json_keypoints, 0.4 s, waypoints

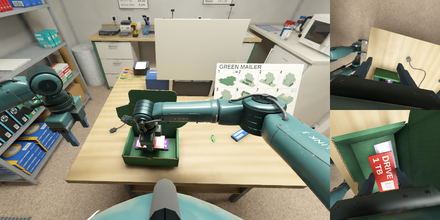R 449 57 70, 19 -2 -98, 98 -6 19, 56. L 410 293 173, 0 0 -100, 100 0 0, 69. Base. Head 0 43. Camera 112 0 560, 73 0 -68, 0 -100 0
{"right": {"points": [426.7, 59.1, 187.4, 412.2, 59.4, 62.4, 486.5, 54.8, 76.7]}, "left": {"points": [410.4, 293.6, 293.1, 454.8, 293.3, 173.1, 365.6, 293.6, 173.2]}, "base": [0.0, 0.0, 0.000], "head": [0.000, 0.749]}

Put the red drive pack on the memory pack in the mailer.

{"right": {"points": [432.8, 56.7, 156.2, 411.6, 58.0, 29.9, 499.8, 52.4, 47.0]}, "left": {"points": [410.3, 293.3, 293.1, 454.7, 293.0, 173.0, 365.5, 293.2, 173.2]}, "base": [-0.2, 0.0, 0.000]}
